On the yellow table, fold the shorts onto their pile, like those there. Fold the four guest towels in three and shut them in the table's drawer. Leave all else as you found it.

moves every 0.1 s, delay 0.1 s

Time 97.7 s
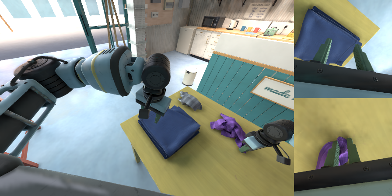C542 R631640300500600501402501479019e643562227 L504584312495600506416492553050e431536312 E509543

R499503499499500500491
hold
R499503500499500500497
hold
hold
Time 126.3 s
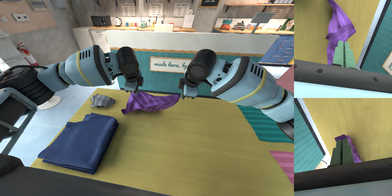C543 R548580347505592539483539410002e606550283 L486581357505592539520461590001e412540308 E509543

R503462509512499498500 L502461505512499497500e496484497
R503463508512499497500 L502462505512499497500e496485497
R503462508512499497500 L502461505512499497500e496485497
R502461508512500498500 L502461505512499497500
R502461507512500498500 L502461505512499498500
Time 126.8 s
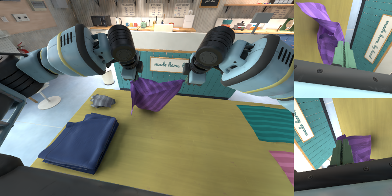C543 R550559351508580559487559421002e607541282 L487559359509580559516440579001e410531306 E509543

R502461506512499498500 L501461505512499498500
R502460507512499498500 L502460505512499497500
R501460507512499498500 L502460506512499497500
R501460506512499498500 L502461506512499497500e501483496
R501459505513499498500e500483497 L501461507512498497500
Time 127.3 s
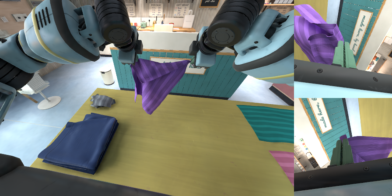C543 R551537355510565575490576436002e607533281 L488537362511565576511424564001e410523305 E509543

R501459505512500498500e499482497 L501461506512499497500
R501467503509500498500 L501468505509499498500
R500478503507499498500 L500479504507499499500
R500488502 L501489503
hold
